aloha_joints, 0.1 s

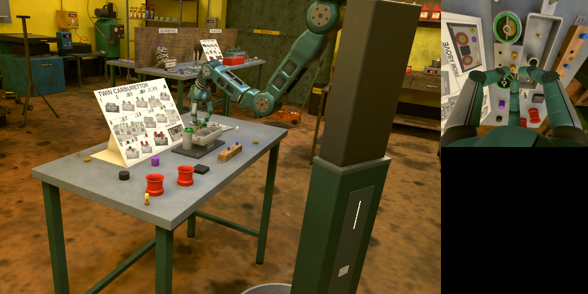R joints -25 22 95 -12 -79 -163, 521 184 124, 0 0 -100, -99 -12 0, 18, tips 0 -17 152, 15 8 152, -15 9 152. Torso joints 816. Base. Camera -725 887 545, 78 -52 -35, -53 -85 7
[-0.442, 0.386, 1.655, -0.208, -1.370, -2.849, 0.12, 0.000, -0.017, 0.152, 0.015, 0.008, 0.152, -0.015, 0.009, 0.152, 0.816, 0.000, 0.000, 0.000]

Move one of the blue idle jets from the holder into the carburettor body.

[-0.456, 0.342, 1.739, -0.280, -1.434, -2.756, 0.22, 0.000, -0.025, 0.152, 0.023, 0.012, 0.152, -0.022, 0.013, 0.152, 0.816, 0.000, 0.000, 0.000]
